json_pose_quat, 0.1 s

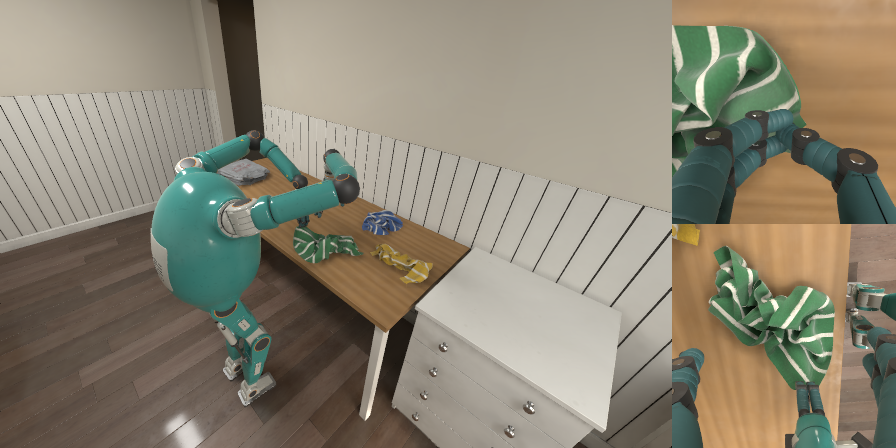R 450 -170 1063, 1 0 -100, -100 1 -1, 126, tips 0 -75 146, 12 74 147, -12 74 146. L 418 6 902, 0 -1 -100, 5 100 -1, 0, tips 0 2 143, 12 -1 144, -12 -3 145. Base. Camera -320 -978 1666, 60 60 -52, 73 -69 5
{"right": {"position": [0.450, -0.170, 1.063], "rotation": [0.002, -0.704, 0.710, -0.003], "gripper": 0.126, "thumb": [0.000, -0.075, 0.146], "index": [0.012, 0.074, 0.147], "middle": [-0.012, 0.074, 0.146]}, "left": {"position": [0.418, 0.006, 0.902], "rotation": [0.001, 0.024, 1.000, -0.006], "gripper": 0.000, "thumb": [0.000, 0.002, 0.143], "index": [0.012, -0.001, 0.144], "middle": [-0.012, -0.003, 0.145]}, "base": [0.000, 0.000, 0.000]}

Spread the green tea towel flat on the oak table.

{"right": {"position": [0.451, -0.170, 1.063], "middle": [-0.012, 0.073, 0.147]}, "left": {"position": [0.422, 0.012, 0.920], "rotation": [0.001, 0.038, 0.999, -0.006], "thumb": [0.000, -0.012, 0.134], "index": [0.012, 0.008, 0.140], "middle": [-0.012, 0.009, 0.139]}}
